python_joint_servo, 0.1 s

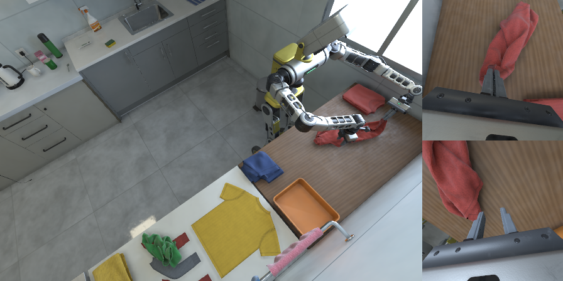R joints 86 15 -100 79 -92 78 1, 482 -35 152, 0 0 -100, 90 -45 0, 34. L joints 58 43 -53 45 106 -88 66, 533 314 138, 0 -67 -74, -96 21 -19, 2. Torso joints 470. Base. Camera 647 -925 1345, -48 18 -86, 55 82 -14
right.servo_j([1.500, 0.259, -1.750, 1.375, -1.603, 1.365, 0.016])
right.gripper.move(0.034)
left.servo_j([1.018, 0.752, -0.928, 0.781, 1.857, -1.537, 1.155])
left.gripper.move(0.002)
torso.move(0.470)
base.move(0.000, 0.000, 0.000)

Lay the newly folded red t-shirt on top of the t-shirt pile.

right.servo_j([1.493, 0.246, -1.753, 1.360, -1.607, 1.360, -0.001])
left.servo_j([1.019, 0.751, -0.929, 0.779, 1.857, -1.538, 1.153])
left.gripper.move(0.000)
